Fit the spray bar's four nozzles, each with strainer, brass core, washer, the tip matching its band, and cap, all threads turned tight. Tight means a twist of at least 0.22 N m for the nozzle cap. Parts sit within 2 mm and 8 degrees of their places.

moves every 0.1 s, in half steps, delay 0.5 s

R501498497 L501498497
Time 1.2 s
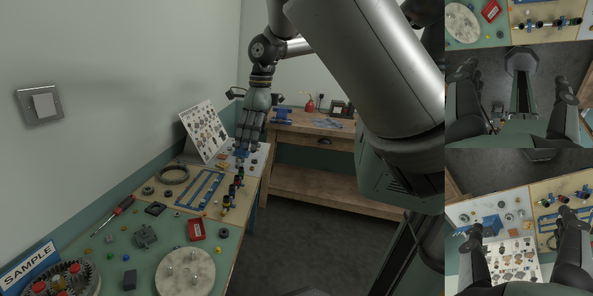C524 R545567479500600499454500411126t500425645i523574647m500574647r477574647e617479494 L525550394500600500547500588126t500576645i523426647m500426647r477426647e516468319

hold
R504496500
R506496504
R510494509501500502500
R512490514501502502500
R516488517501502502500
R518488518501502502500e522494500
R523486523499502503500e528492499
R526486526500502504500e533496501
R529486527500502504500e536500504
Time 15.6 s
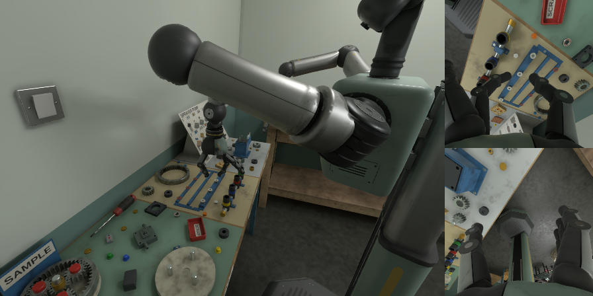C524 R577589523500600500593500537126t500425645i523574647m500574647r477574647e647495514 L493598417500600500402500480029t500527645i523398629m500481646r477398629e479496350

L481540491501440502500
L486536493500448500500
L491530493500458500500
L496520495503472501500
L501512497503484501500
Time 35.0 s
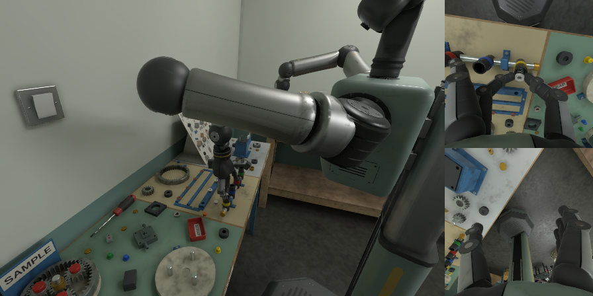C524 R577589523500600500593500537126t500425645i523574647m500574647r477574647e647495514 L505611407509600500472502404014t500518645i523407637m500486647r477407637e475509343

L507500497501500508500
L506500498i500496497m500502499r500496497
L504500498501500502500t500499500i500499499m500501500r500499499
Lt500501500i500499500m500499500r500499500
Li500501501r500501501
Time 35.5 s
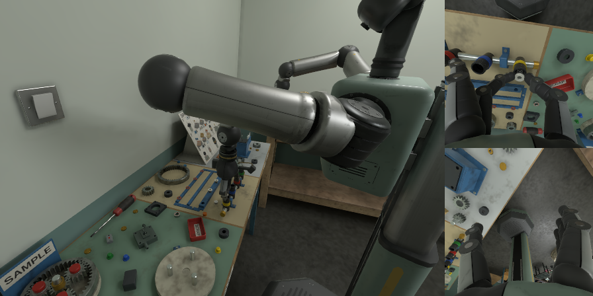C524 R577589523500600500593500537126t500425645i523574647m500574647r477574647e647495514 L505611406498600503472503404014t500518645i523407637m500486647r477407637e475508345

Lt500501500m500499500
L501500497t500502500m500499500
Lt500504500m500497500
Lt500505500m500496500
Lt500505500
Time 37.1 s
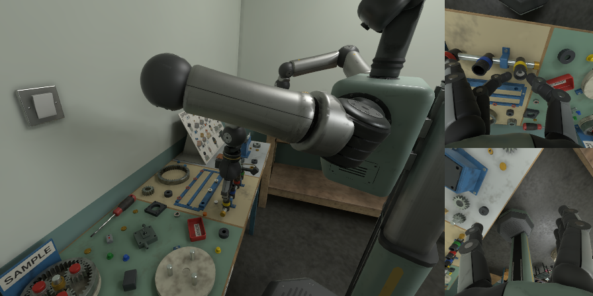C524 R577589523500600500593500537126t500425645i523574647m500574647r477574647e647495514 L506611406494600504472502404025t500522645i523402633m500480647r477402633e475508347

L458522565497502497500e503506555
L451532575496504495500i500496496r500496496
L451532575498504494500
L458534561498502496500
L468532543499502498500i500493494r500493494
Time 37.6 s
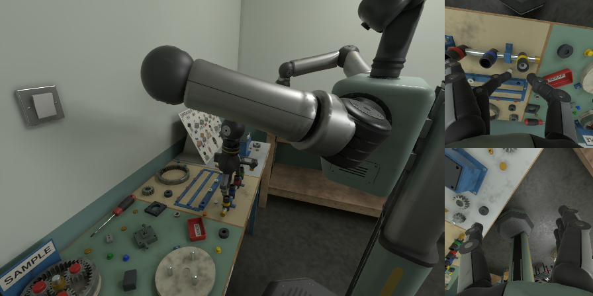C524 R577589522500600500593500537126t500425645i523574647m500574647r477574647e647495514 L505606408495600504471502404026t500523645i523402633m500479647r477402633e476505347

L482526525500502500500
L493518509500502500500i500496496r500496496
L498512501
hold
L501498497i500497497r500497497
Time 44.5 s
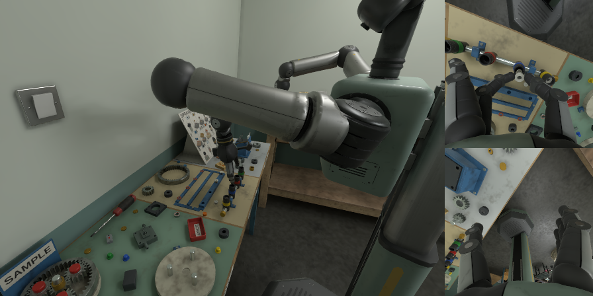C524 R577589523500600500593500537126t500425645i523574647m500574647r477574647e647495514 L512605424521598498493499400015t500519645i523406637m500486647r477405635e476509358

L500508496
L500508496
L501506497
L501504497
L501504497
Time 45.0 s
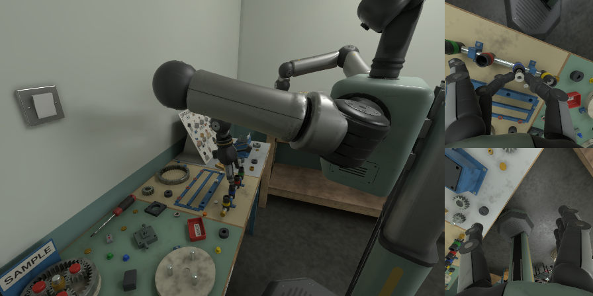C524 R577589523500600500593500537126t500425645i523574647m500574647r477574647e647495514 L512608424521598496492497400015t500519645i523406637m500486647r477405635e476511360

hold
L499502498
L499502498
L501502497
L501502497
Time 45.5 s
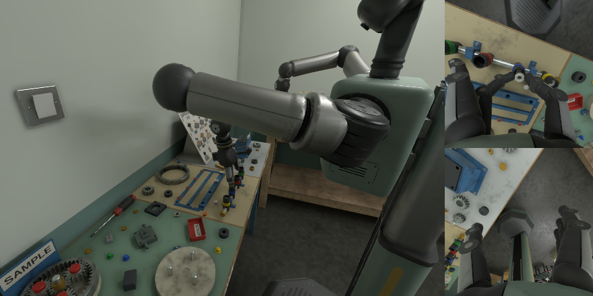C524 R577589523500600500593500537126t500425645i523574647m500574647r477574647e647495514 L512610424521598496492497400015t500519645i523406637m500486647r477405635e476512360

L501502497
L501498497
hold
hold
hold
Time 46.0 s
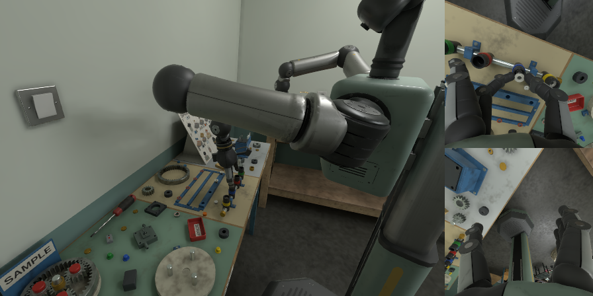C524 R577589523500600500593500537126t500425645i523574647m500574647r477574647e647495514 L511611424521598496492497400015t500518645i523406637m500486647r477405635e476513360

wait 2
L499500498501500502500
L497500499502500504500
L497498499500500506500
L499498498501500508500
L501498497502500510500
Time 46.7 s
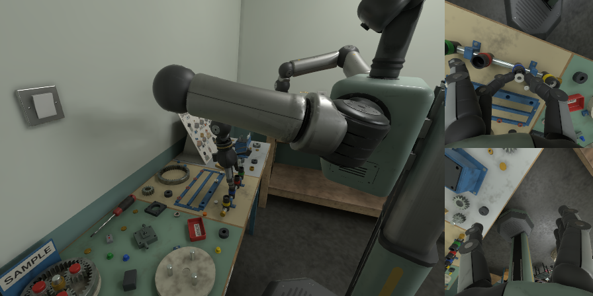C524 R577589523500600500593500537126t500425645i523574647m500574647r477574647e647495514 L511611424521598496492497400015t500518645i523406637m500486646r477405635e476513361

L504498494502500510500
L504498494501500513500
L505500496502500514500
L507500497501500513500
L508500499500500511500
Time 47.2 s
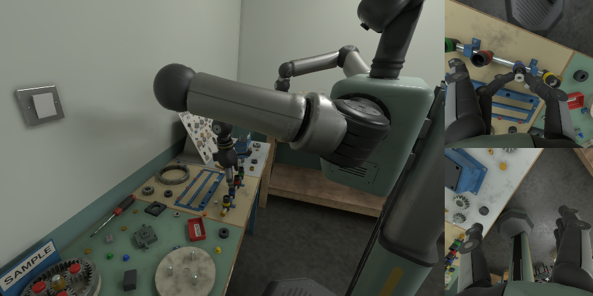C524 R577589523500600500593500537126t500425645i523574647m500574647r477574647e647495514 L511611424517599496493498400015t500518645i523406637m500486646r477405635e476512361

L508502499499500509500
L506502498500500506500i500496497m500502500
Lt500499500i500499499m500501500
Lt500501500i500500501m500499500
Li500501501
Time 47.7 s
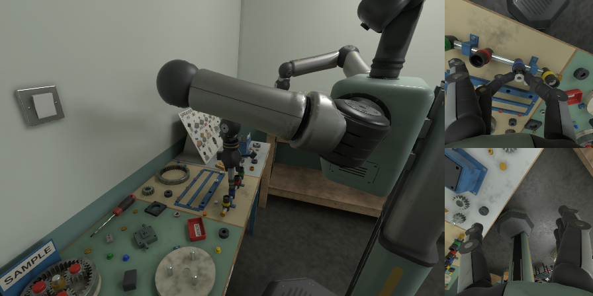C524 R577589523500600500593500537126t500425645i523574647m500574647r477574647e647495514 L512611424506600498493498400015t500518645i523406637m500486646r477405635e477510364

Lt500502500i500501501m500499500
Lm500499500
Lt500503500m500497500
Lm500496500
Lm500497500
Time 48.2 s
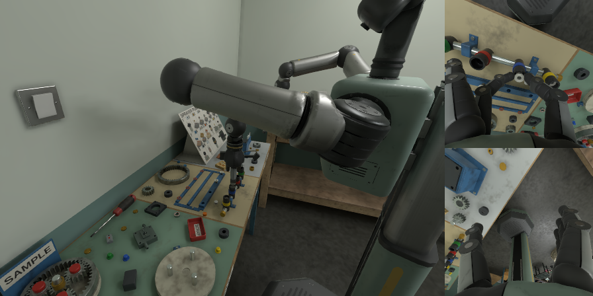C524 R577589523500600500593500537126t500425645i523574647m500574647r477574647e647495514 L513611424501600498493498400016t500518645i523405636m500485647r477405635e478510367

Li500496497m500497500r500497497
Li500494495r500495496
Lm500499500r500494495
Li500496496r500495496
Li500496497
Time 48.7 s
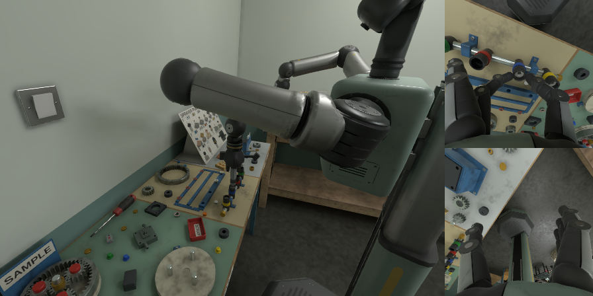C524 R577589523500600500593500537126t500425645i523574647m500574647r477574647e647495514 L513611424501600498493498400021t500521645i523406637m500482647r477405635e478510367

Lr500498498
L501496497t500501500m500499500
L501482497i500496496
L499466498i500496496e507468497
L493464509e515452505
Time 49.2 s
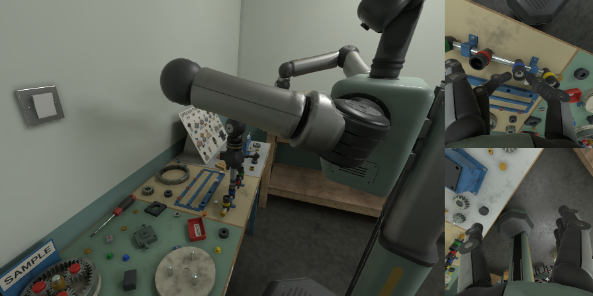C524 R577589523500600500593500537126t500425645i523574647m500574647r477574647e647495514 L513611424501600498493498400025t500522645i523403634m500480647r477399631e478510367

L486474523i500498498e514466514
L471498545500506500500e511494528
L458526561502516499500e511514543
L454542567503528501500i500498498e510530550
L455548569504538500500e507544549
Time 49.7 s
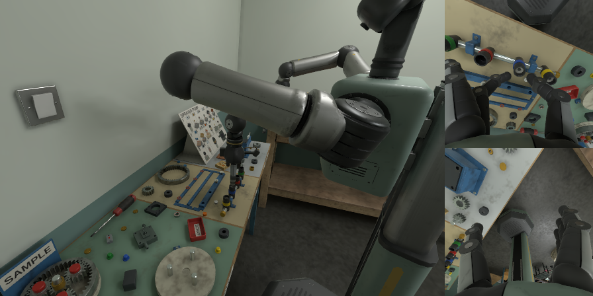C524 R577589523500600500593500537126t500425645i523574647m500574647r477574647e647495514 L512607424501600498493498400026t500523645i523402633m500479647r477398629e479507366

L463544557504528500500e509538544
L469534545503514501500
L480522530
L488514518503502501500
hold
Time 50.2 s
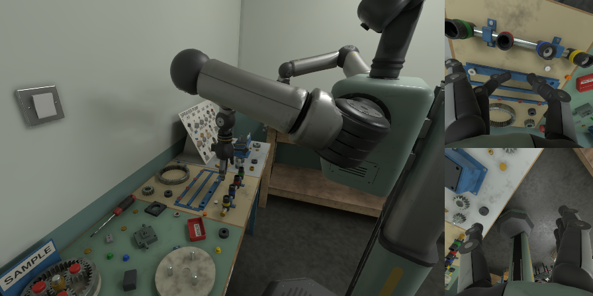C524 R577589523500600500593500537126t500425645i523574647m500574647r477574647e647495514 L503611439500600498478498403027t500523645i523404635m500479647r477398629e482505375

hold
hold
hold
hold
hold
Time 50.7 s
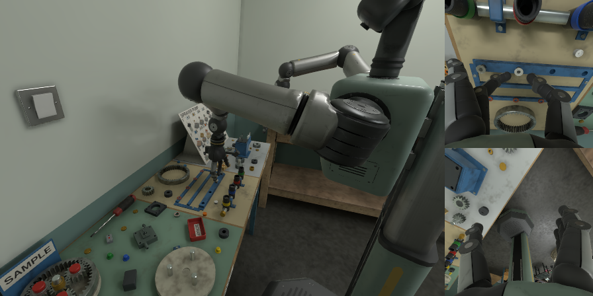C524 R577589523500600500593500537126t500425645i523574647m500574647r477574647e647495514 L496619449500600500467500405027t500523645i523405635m500479647r477398629e485512384

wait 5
L498500496
hold
hold
L501498497
hold
L501504497
L501510497
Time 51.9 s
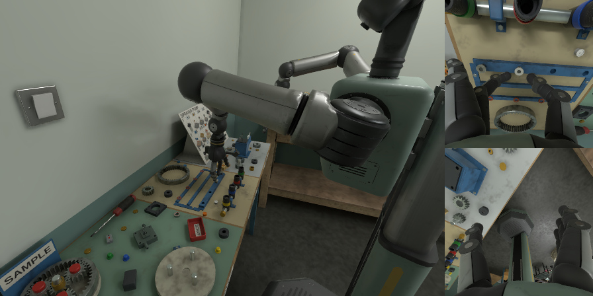C524 R577589523500600500593500537126t500425645i523574647m500574647r477574647e647495514 L496619449500600500467500405027t500523645i523405635m500479647r477398629e485512384

L501516497
L501518497
L501514497
L502510499500500500500
hold
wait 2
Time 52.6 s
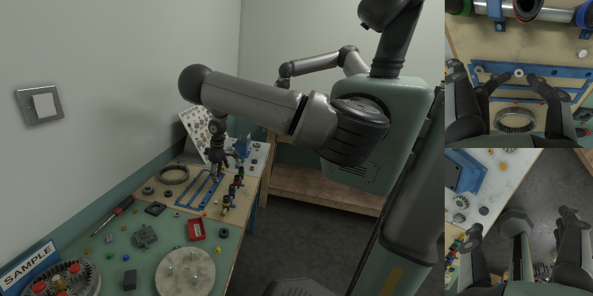C524 R577589523500600500593500537126t500425645i523574647m500574647r477574647e647495514 L496621449500600500467500405027t500523645i523405635m500479647r477398629e484514384

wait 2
Lt500496500i500493494m500504500
Lt500495500m500505500
Lt500495500m500505500
Lt500495500m500506500
Lt500495500m500506500
Lt500497500m500506500
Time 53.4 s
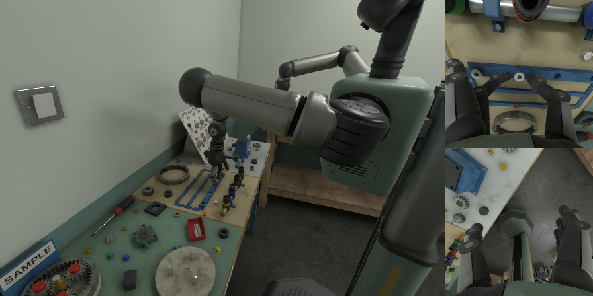C524 R577589523500600500593500537126t500425645i523574647m500574647r477574647e647495514 L496624449500600500467500405027t500523645i523405635m500479647r477398629e485516385

Lt500498499i500499499m500504498r500502501
Li500501500r500504503
Lr500504504
Li500501500r500502502
Lm500503499r500503503
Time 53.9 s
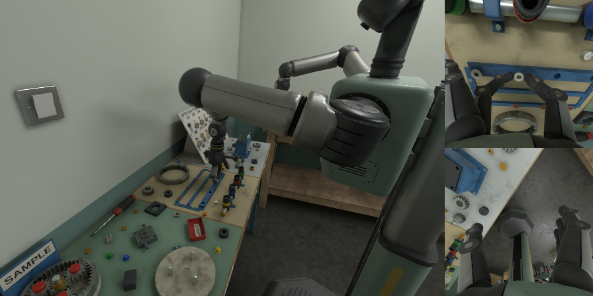C524 R577589523500600500593500537126t500425645i523574647m500574647r477574647e647495514 L496624449500600500467500405016t500518645i523400631m500484647r477398629e485516385

Lr500502501
hold
hold
L500486496
L502472495
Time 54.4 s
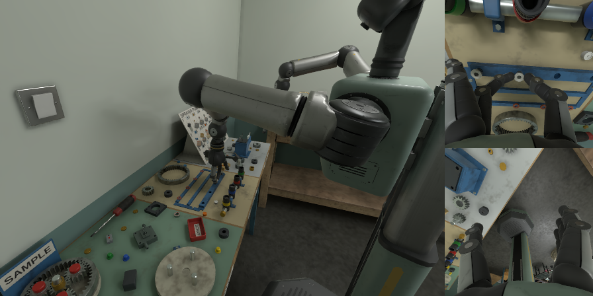C524 R577589523500600500593500537126t500425645i523574647m500574647r477574647e647495514 L496624449500600500467500405015t500518645i523404635m500485647r477400632e485516385

L510456494498494496500
L523446488496488491500
L548438480496480484500e496474480
L570438471496474480500e494476474
L574446469497476482500e489492472
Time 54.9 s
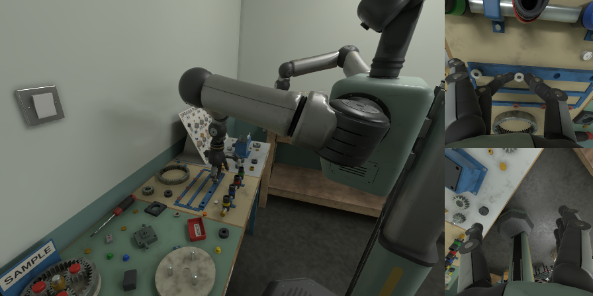C524 R577589523500600500593500537126t500425645i523574647m500574647r477574647e647495514 L496623449500600500467500405015t500518645i523406636m500485647r477406637e485515384

L565460473498480484500e487502475
L544486482497486488500e493508488
L526504489499490492500e497512497
L513506495
hold
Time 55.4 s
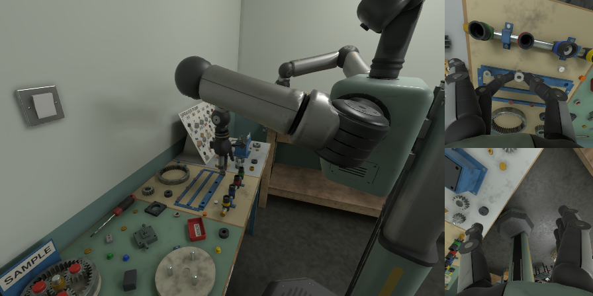C524 R577589523500600500593500537126t500425645i523574647m500574647r477574647e647495514 L507608446511599498481500402015t500518645i523406636m500485647r477406637e483508379

L501500497499500498500
hold
hold
hold
hold
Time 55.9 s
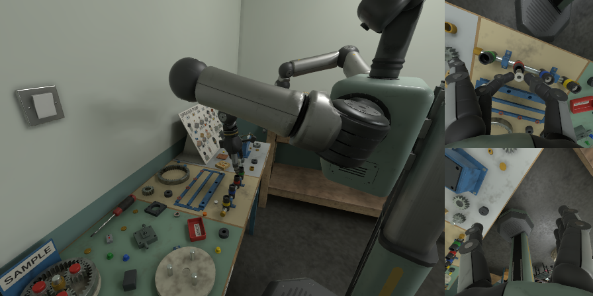C524 R577589523500600500593500537126t500425645i523574647m500574647r477574647e647495514 L518604442520598499493500400015t500518645i523406636m500485647r477406637e481510375

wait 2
L501500497
L499504498
L499510498
L500510496498500501500
L500510496
L501510497
L501510497
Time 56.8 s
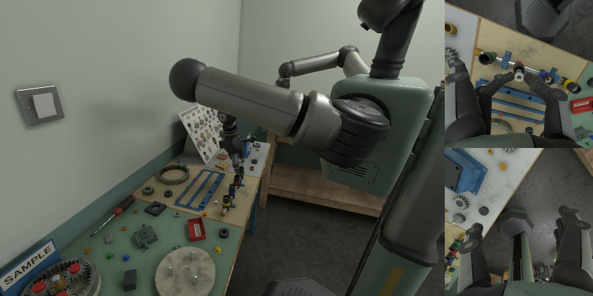C524 R577589523500600500593500537126t500425645i523574647m500574647r477574647e647495514 L518605442521598498493500400015t500518645i523406636m500485647r477406637e481510375

L499510498
L498508496
L500504496
L501502497
L501502497
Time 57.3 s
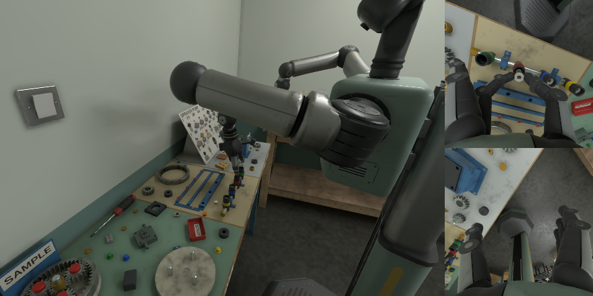C524 R577589523500600500593500537126t500425645i523574647m500574647r477574647e647495514 L518608442521598497493499400015t500518645i523406636m500485647r477406637e481512377

L501502497
L501502497
L499502498
L499502498
L501502497
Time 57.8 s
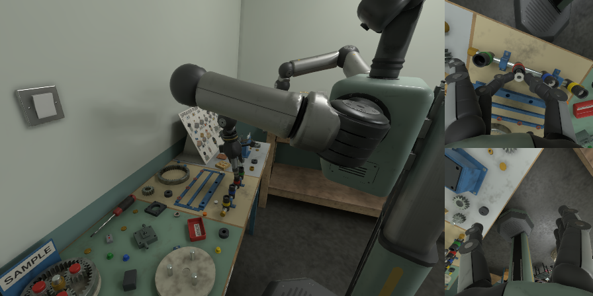C524 R577589523500600500593500537126t500425645i523574647m500574647r477574647e647495514 L518610442521598497493499400015t500518645i523406636m500485647r477406637e481513377

hold
L501498497
hold
hold
hold
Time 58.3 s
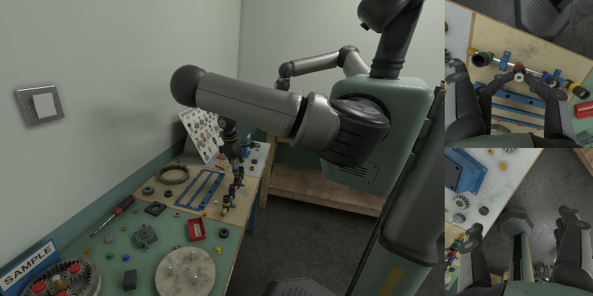C524 R577589523500600500593500537126t500425645i523574647m500574647r477574647e647495514 L517611442521598497493499400015t500518645i523406636m500485647r477406637e481514377

hold
hold
L499500498
L497500499500502504500
L497498499500502506500
L500498500501500508500
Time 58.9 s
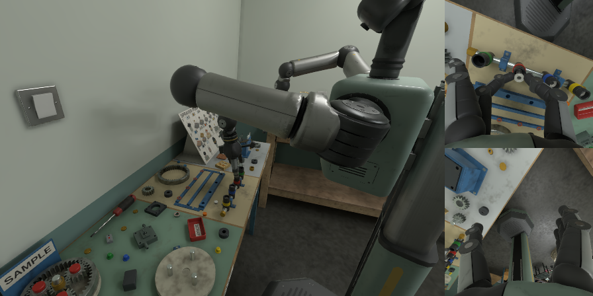C524 R577589523500600500593500537126t500425645i523574647m500574647r477574647e647495514 L518611442521598497493499400015t500518645i523406636m500485647r477406637e481514377

L500498496502500510500
L501498493502500510500
L504498494501500513500
L506500498502500514500
L508500499501500513500
